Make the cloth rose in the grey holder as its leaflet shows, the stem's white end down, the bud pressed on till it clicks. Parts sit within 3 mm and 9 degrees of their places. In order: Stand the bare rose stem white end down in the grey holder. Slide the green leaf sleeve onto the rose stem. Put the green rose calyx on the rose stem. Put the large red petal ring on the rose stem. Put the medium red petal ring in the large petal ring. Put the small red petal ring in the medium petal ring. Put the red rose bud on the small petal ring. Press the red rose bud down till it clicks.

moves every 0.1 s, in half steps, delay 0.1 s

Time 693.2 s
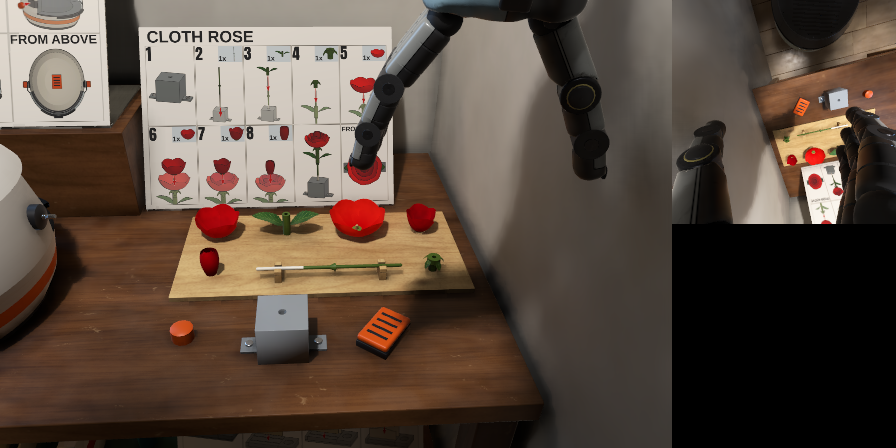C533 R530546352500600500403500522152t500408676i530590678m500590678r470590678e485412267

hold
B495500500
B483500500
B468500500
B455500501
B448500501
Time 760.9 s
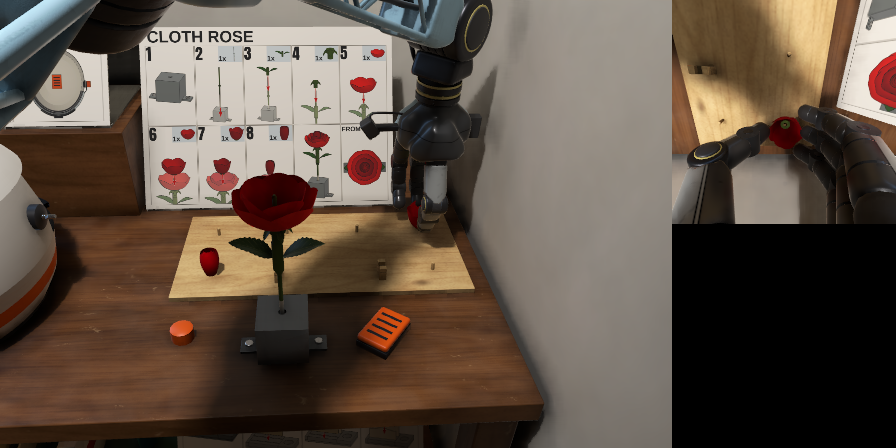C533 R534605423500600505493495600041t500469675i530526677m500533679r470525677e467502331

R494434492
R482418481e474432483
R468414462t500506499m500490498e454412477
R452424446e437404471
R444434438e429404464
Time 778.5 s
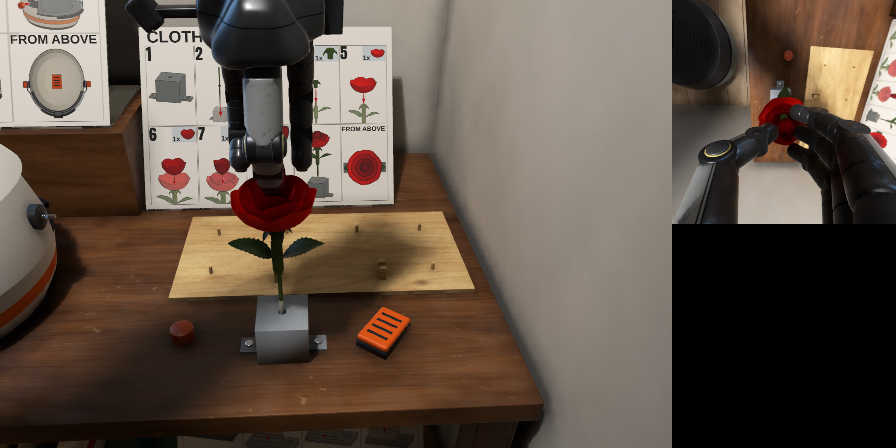C533 R485557363499600506493494600020t500480675i530516677m500524678r470516677e420432281

R502508499t500504499m500489497
hold
hold
R502498499
Rm500491497
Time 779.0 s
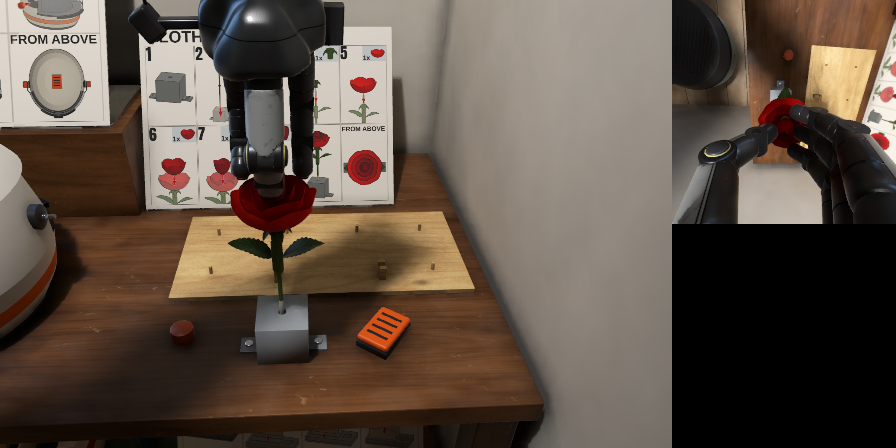C533 R485559362499600506493494600020t500479676i530516677m500523678r470516677e420432282

Rt500502499m500496499
Rt500500499m500501500
Rt500499500i500501500r500501500
hold
Rt500499500i500502500m500501500r500502500
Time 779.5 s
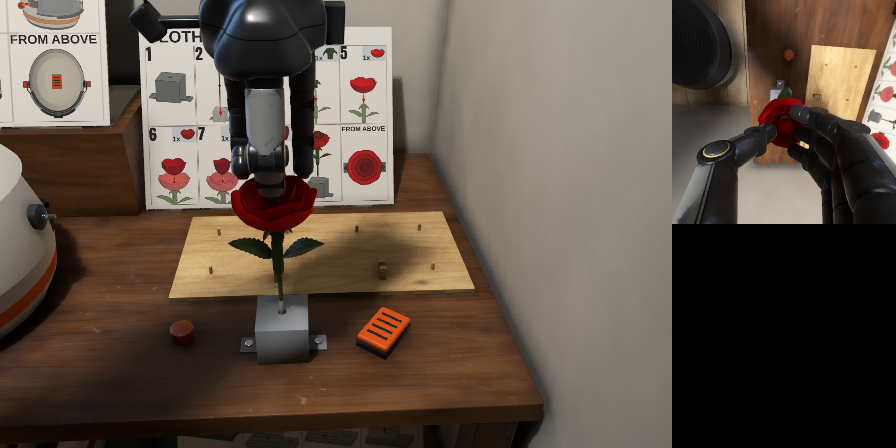C533 R485559362499600506493494600023t500478675i530516677m500524679r470517677e420432282

Rt500498500i500503500r500503500
Rt500494500i500506500m500505499r500506500
Rt500491500i500510501m500507499r500510501
Rt500489500i500513501m500510500r500513501
Rt500491500i500512501r500511501
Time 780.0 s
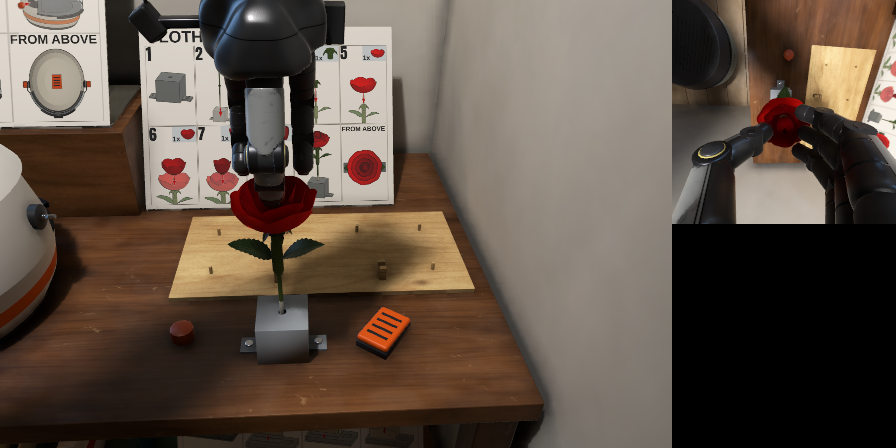C533 R485559362499600506493494600039t500470676i530527677m500532678r470527677e420432282

Rt500494500m500504500
Rm500501500
Rm500499500r500502500
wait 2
R500490500
R500478503499500498500
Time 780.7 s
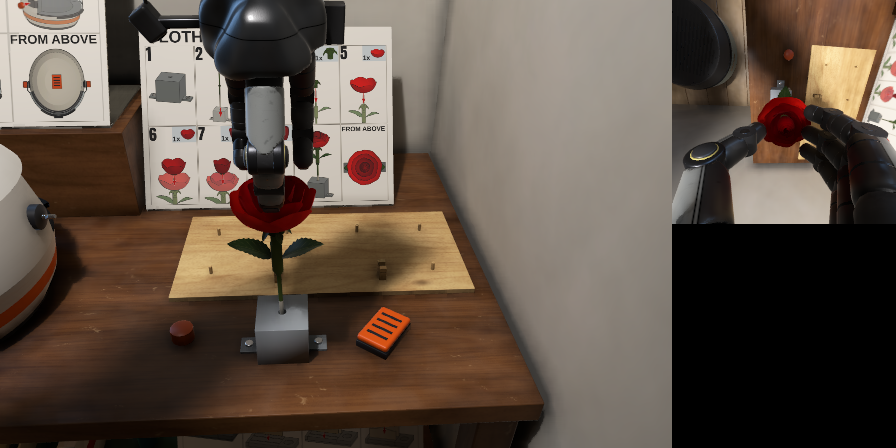C533 R485559362499600506493494600047t500464676i530534678m500534678r470534678e420432282

R499474511
R496478524499502498500
R497486535
R498496540
R499504534
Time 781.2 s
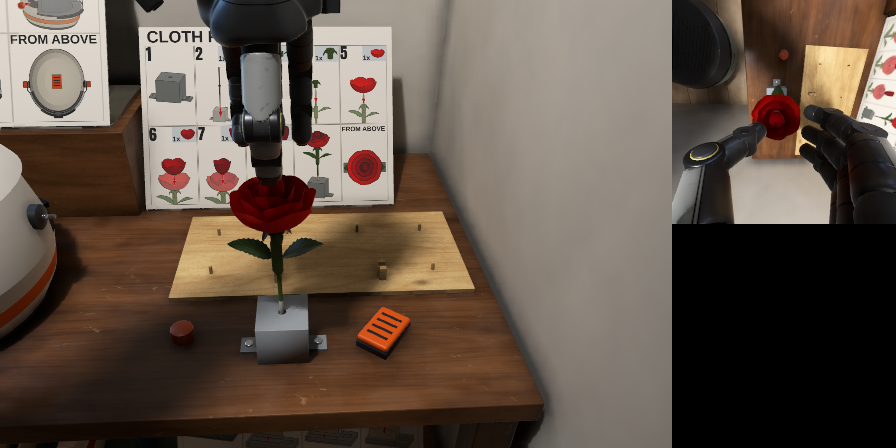C533 R485553367500600505493495600047t500464676i530534678m500534678r470535678e418433283

R497506525
R497504512
hold
R502500499
hold
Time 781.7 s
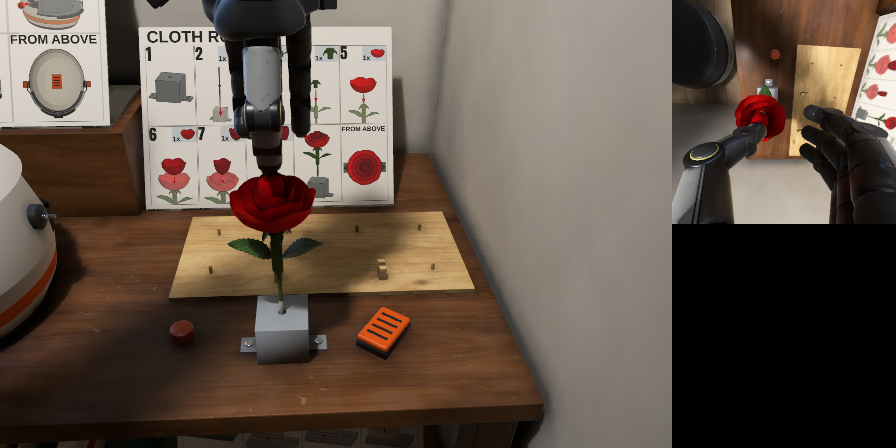C533 R484554373500600505494495600047t500464676i530534678m500534678r470535678e418437287

hold
R500504500
R500510500
R502512499
R502512499e507500502
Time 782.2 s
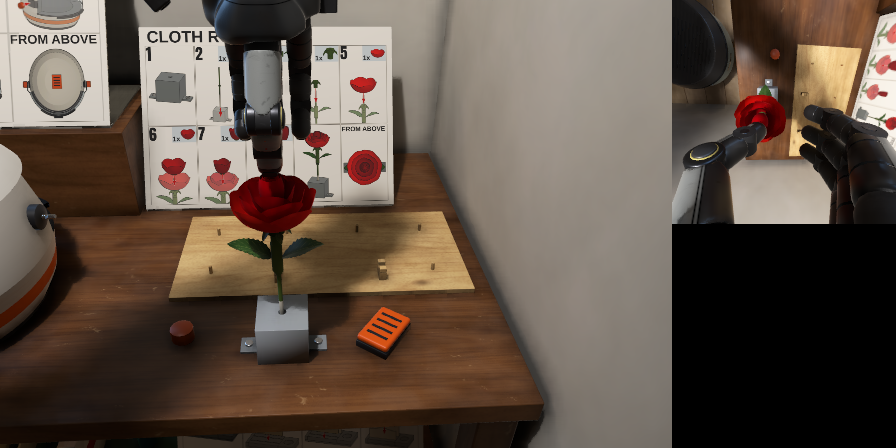C533 R484555372500600505494495600047t500464676i530534678m500534678r470535678e418437287

R500514500
R500514500t500498501
R498514501t500497501
Rt500496502
Rt500495502
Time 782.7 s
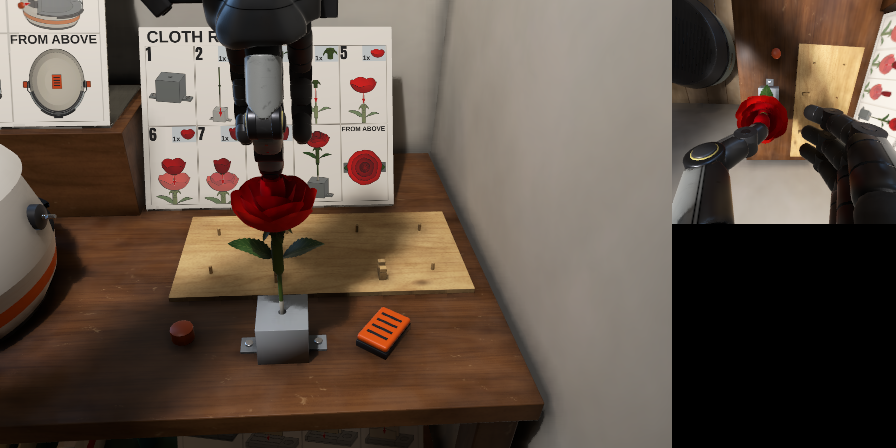C533 R484556372500600504494496600045t500466675i530534678m500534678r470535678e419437288

hold
R500508500t500494502
R500502500
R498496501t500495502
R497488500
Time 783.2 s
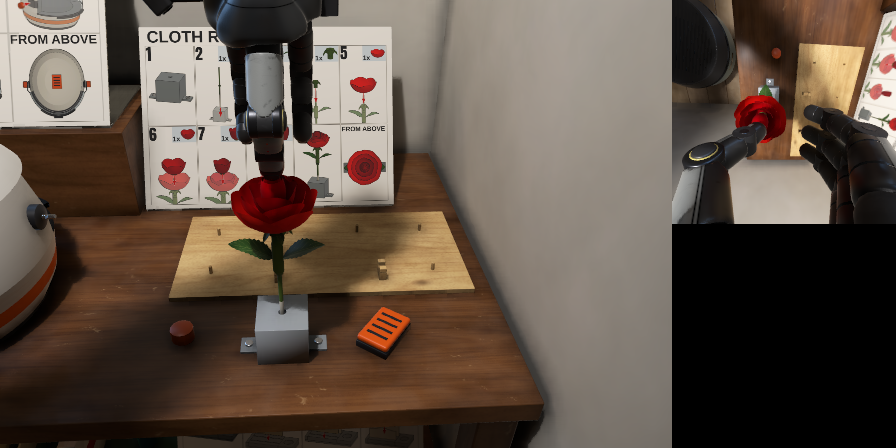C533 R485556372500600504494496600048t500463676i530534678m500534678r470535678e419437288

R499488498
R502492499t500502499
Rt500503499
Rt500503499
hold
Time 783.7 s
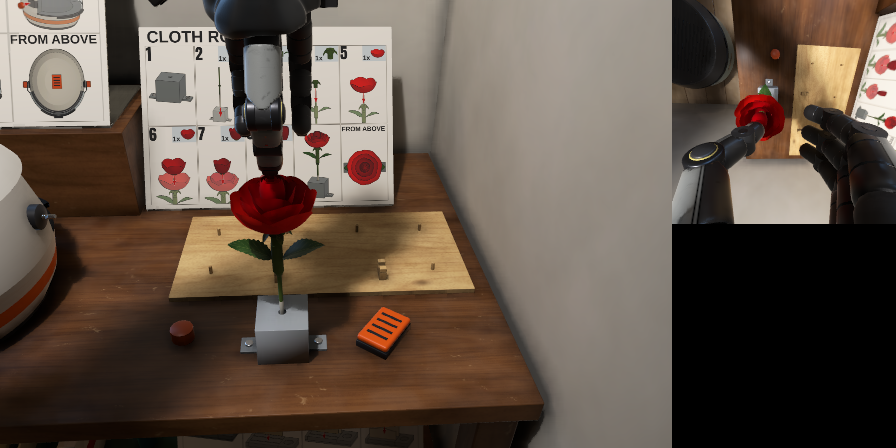C533 R484554372500600505494495600049t500462676i530534678m500534678r470535678e419436286

hold
R493500488
R486502473
R483510468500498500500
R485518474
R495520491
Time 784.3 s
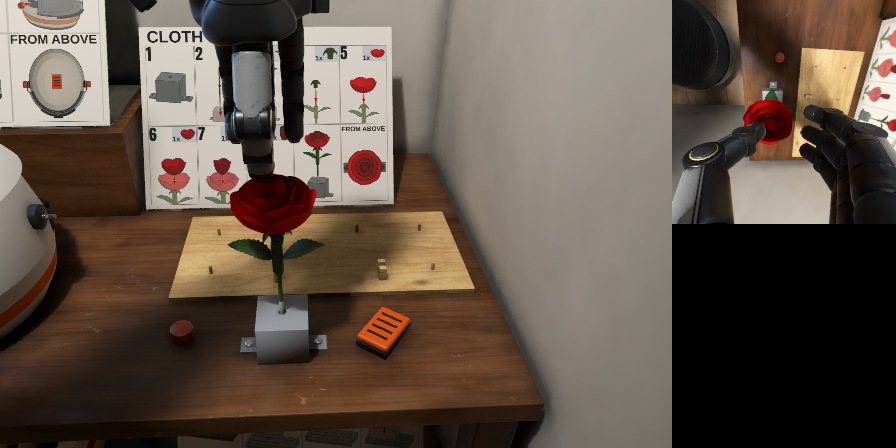C533 R482555368500600506493494600048t500463676i530534678m500534678r470535678e417434283

R502514503
R507508509
R507502509
hold
R501500502
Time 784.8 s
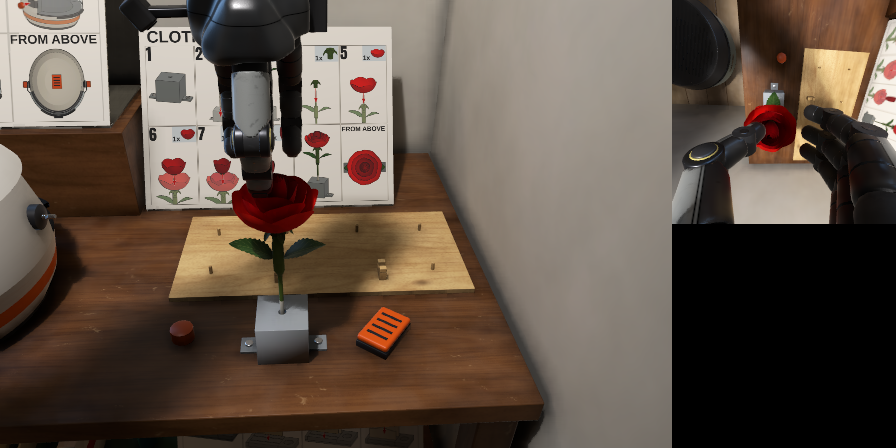C533 R482558368500600505493495600048t500463676i530534678m500534678r470535678e417435284

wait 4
R501500502
hold
hold
hold
R498492494
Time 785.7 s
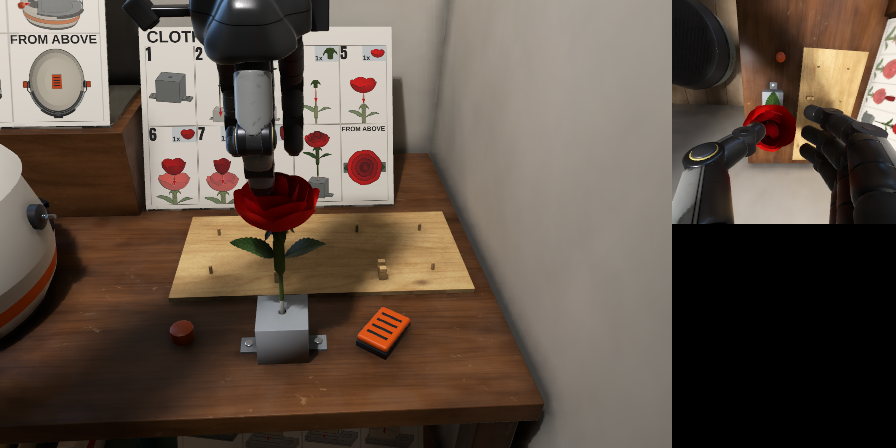C533 R482558368500600505493495600048t500463676i530534678m500534678r470535678e417436285

R497484492
R502480503
R511482517e512500506
R514490525
R514496522
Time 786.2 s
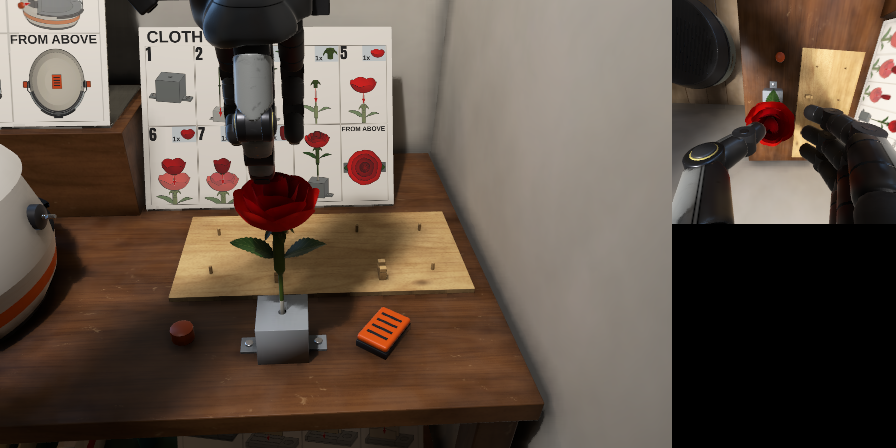C533 R483554369500600505493495600048t500463676i530534678m500534678r470535678e418435284

R508500514
hold
R502500499
hold
hold
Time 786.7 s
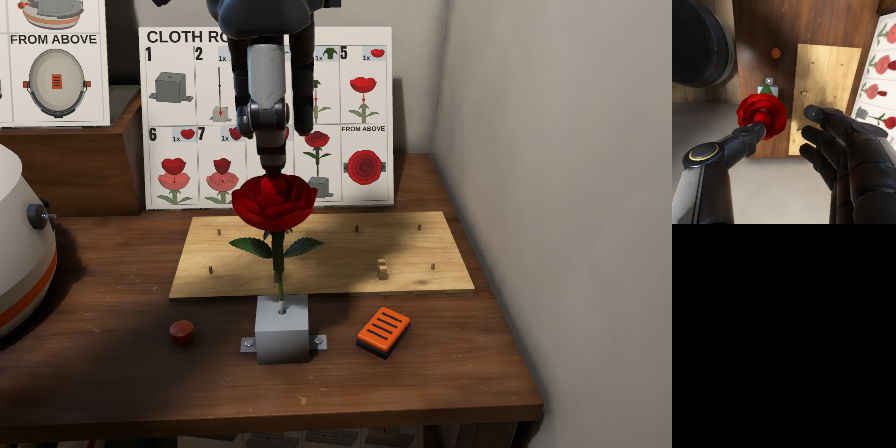C533 R485554372500600505493495600048t500463676i530534678m500534678r470535678e419436286

R490500513
R481500525
R476510531
R480518526
R491520512
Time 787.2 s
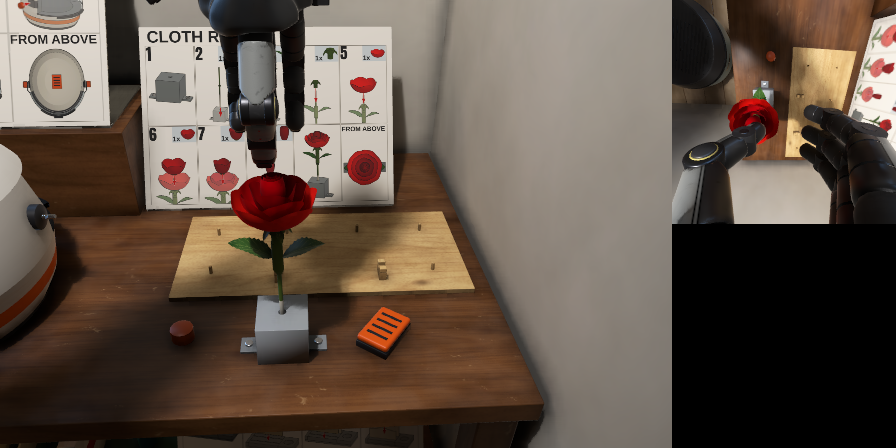C533 R482555377500600505493495600048t500463676i530534678m500534678r470535678e418438289

R502514499
R507506489
R507502489
R505500493
hold
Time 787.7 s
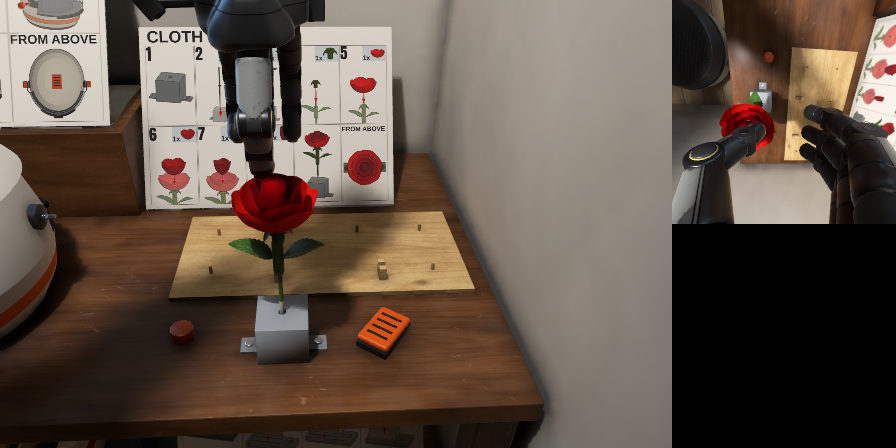C533 R482558377500600505493495600048t500463676i530534678m500534678r470535678e417440290

hold
hold
R497492502
R497484505
R503480495
R512482483
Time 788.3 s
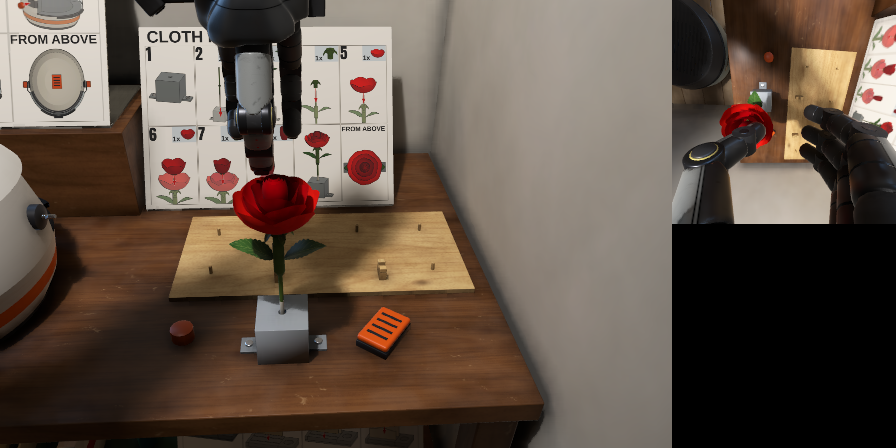C533 R481556377500600505493495600048t500463676i530534678m500534678r470535678e417439289

R519488475
R518496478
R513500487
hold
hold
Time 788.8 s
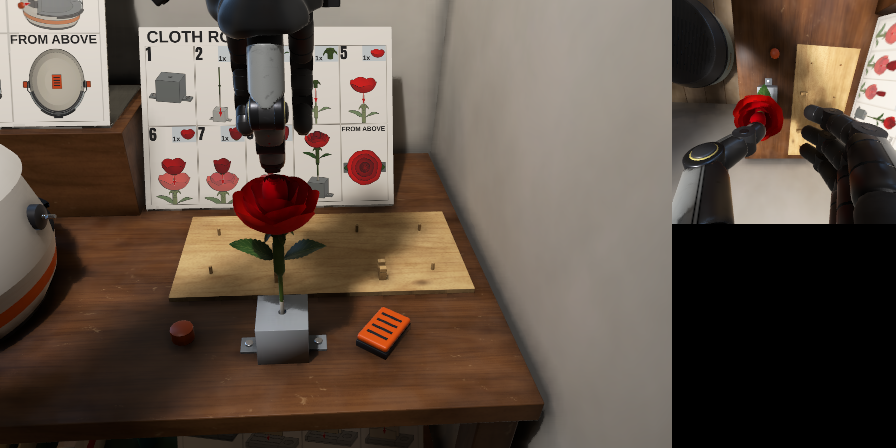C533 R485554373500600505493495600048t500463676i530534678m500534678r470535678e419436287

hold
R503500485e505490491
R507502469e509484483
R507508464
R507518469
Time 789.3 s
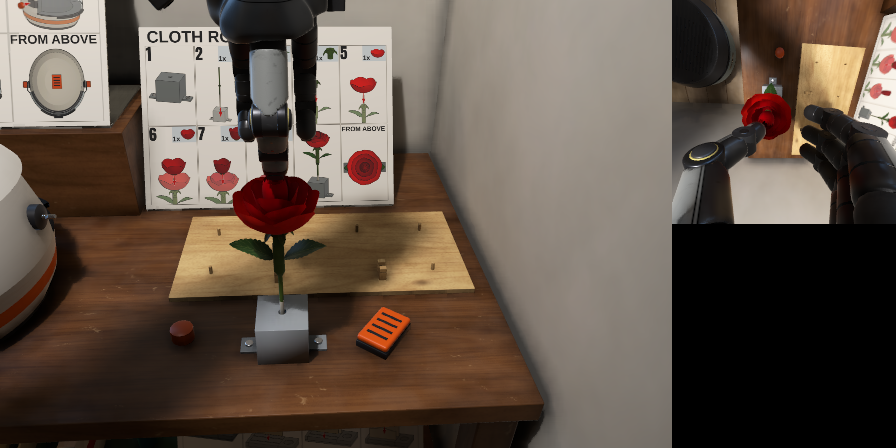C533 R486554368500600505493495600048t500463676i530534678m500534678r470535678e420435285

R503518488
R500514503
R497508512
R497504512
hold
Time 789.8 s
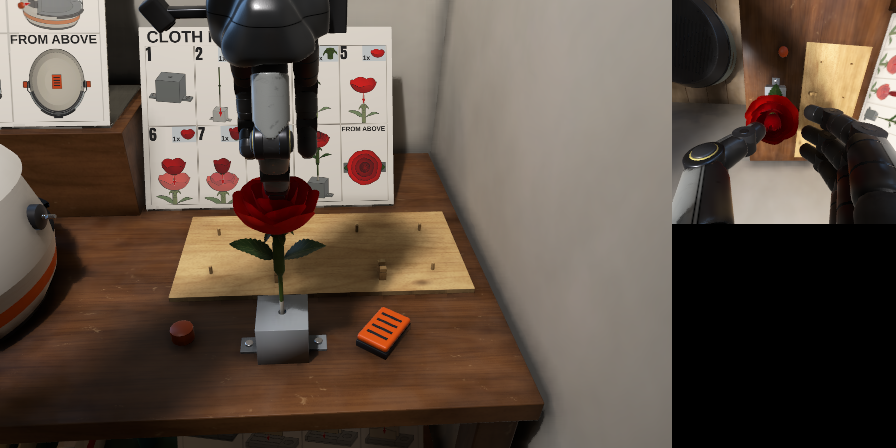C533 R486558367500600505493495600048t500463676i530534678m500534678r470535678e420435285

hold
R500500500
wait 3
R501492494
R502484493
R500478503
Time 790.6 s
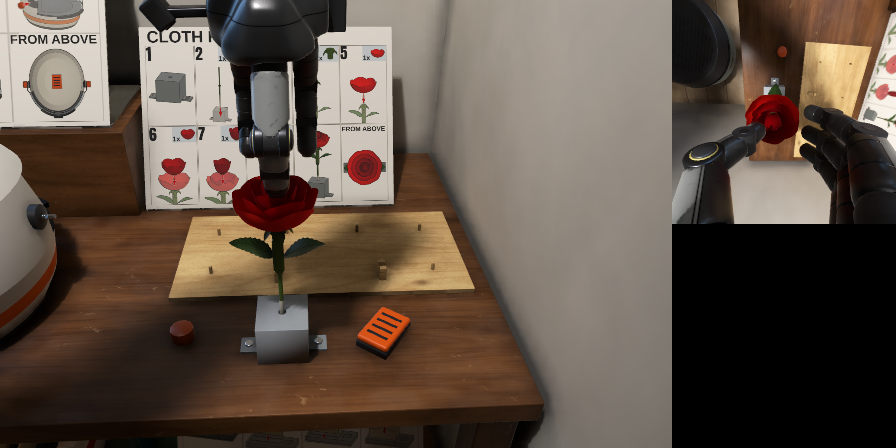C533 R486557367500600505493495600048t500463676i530534678m500534678r470535678e419435285

R495480519
R492490529498500501500
R494498528
R498502517
hold
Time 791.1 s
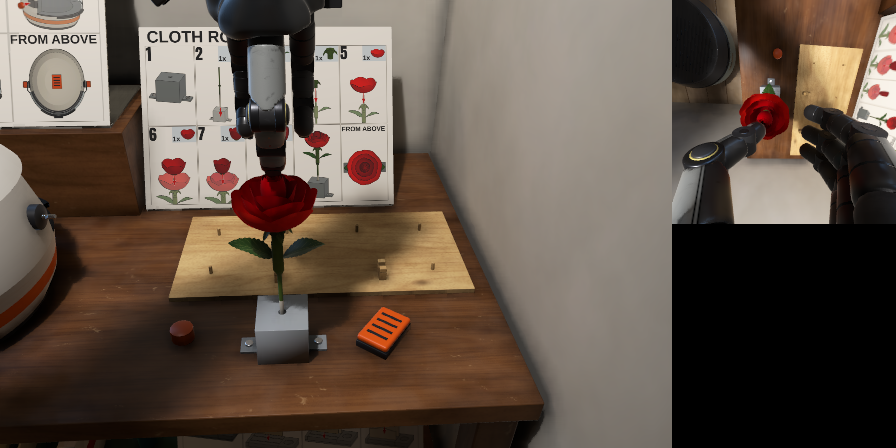C533 R485554372499600504493495600048t500463676i530534678m500534678r470535678e419436287

hold
hold
hold
R500488497t500497500i500504500m500504500r500504500
R500474497t500493500i500508500m500507500r500507500
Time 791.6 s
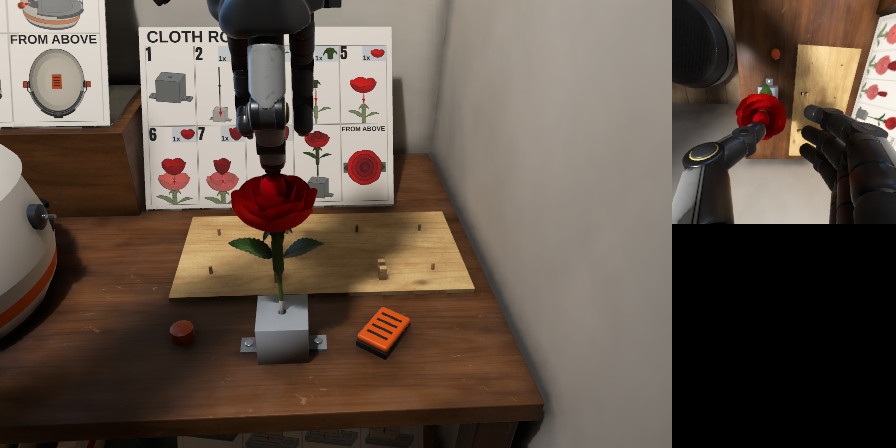C533 R485554372499600505493495600048t500463676i530534678m500534678r470535678e419437287

R500456497t500490500i500510500m500510500r500510500e504482479
R498444497t500491500i500509500m500509500r500509500e505478473
R495436491e503476468
R496438488e500476467
R496452488e500482474
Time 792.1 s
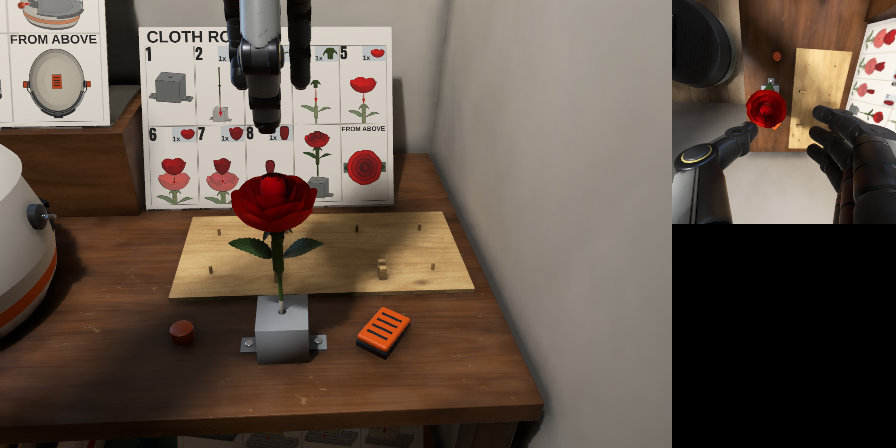C533 R484540371499600505493495600070t500453676i530546678m500546678r470546678e420432281

R499468493
R499486496
hold
hold
hold
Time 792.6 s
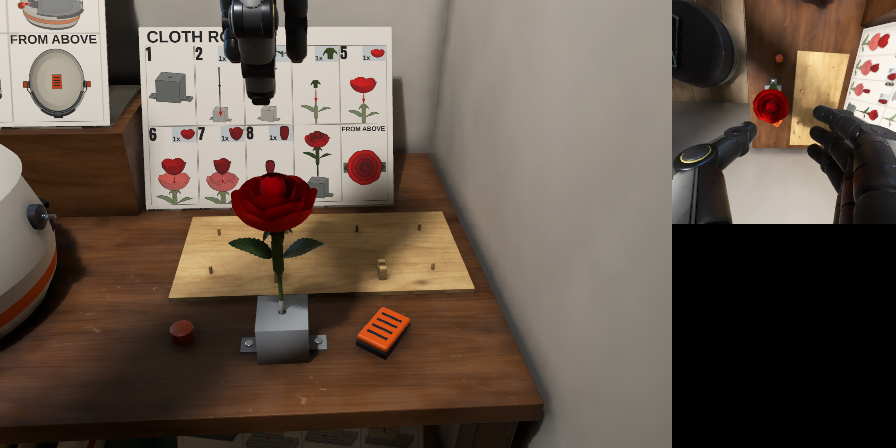C533 R484534369499600505493495600071t500452676i530546678m500546678r470546678e420429277

hold
hold
hold
hold
hold
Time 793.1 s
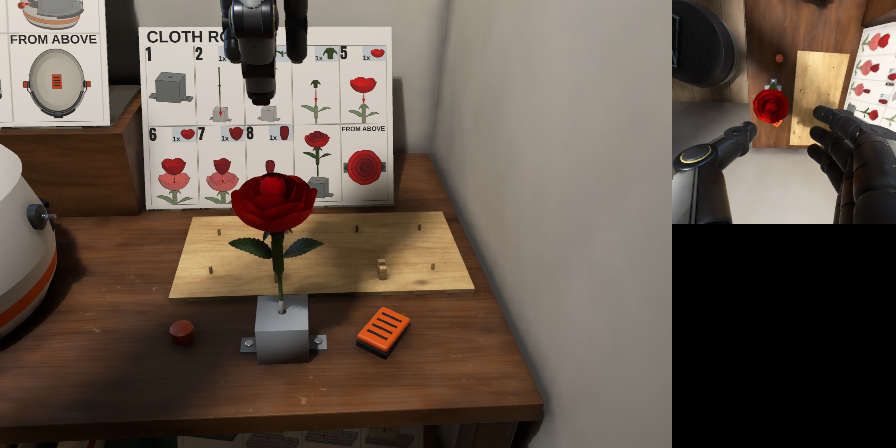C533 R484534369499600505493495600071t500452676i530546678m500546678r470546678e420429277

hold
hold
hold
hold
hold
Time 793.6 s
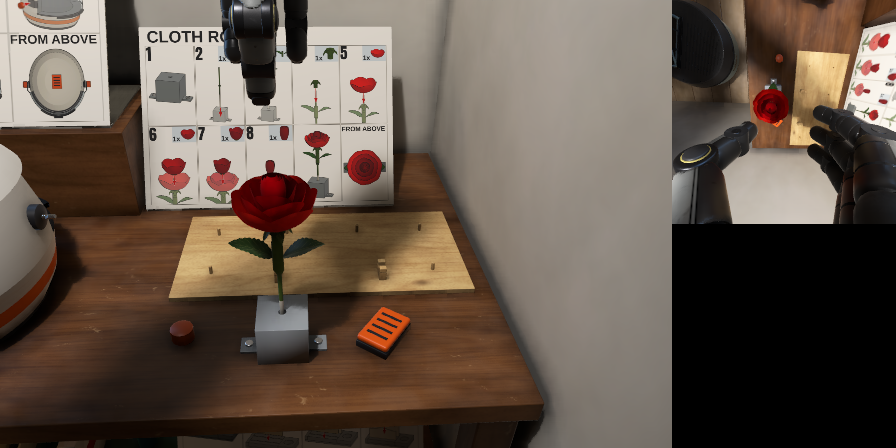C533 R484534369499600505493495600071t500452676i530546678m500546678r470546678e420429277

done
